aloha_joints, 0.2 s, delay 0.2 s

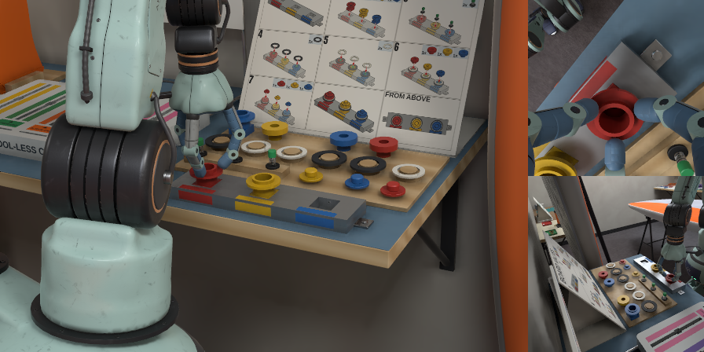R joints -34 7 127 -9 38 14, 280 202 905, 0 0 -100, 89 46 0, 35, tips 0 -25 146, 22 13 146, -23 12 146. Torso joints 212. Camera -546 -739 1431, 65 64 -41, 69 -72 -4
[-0.601, 0.116, 2.223, -0.159, 0.661, 0.245, 0.24, 0.000, -0.025, 0.146, 0.022, 0.013, 0.146, -0.023, 0.012, 0.146, 0.212]

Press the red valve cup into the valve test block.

[-0.603, 0.152, 2.072, -0.139, 0.777, 0.222, 0.55, 0.000, -0.047, 0.147, 0.041, 0.023, 0.147, -0.040, 0.023, 0.146, 0.212]
